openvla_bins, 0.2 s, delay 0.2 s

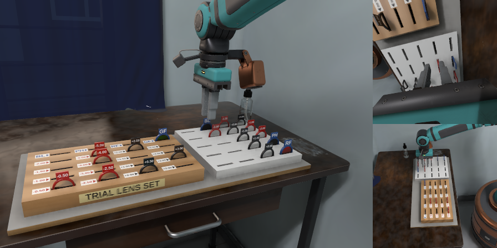R 58 -29 750, -5 94 34, -41 -33 85, 22. Camera 338, 4 -94 -35

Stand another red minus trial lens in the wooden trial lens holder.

129 130 130 128 128 128 51
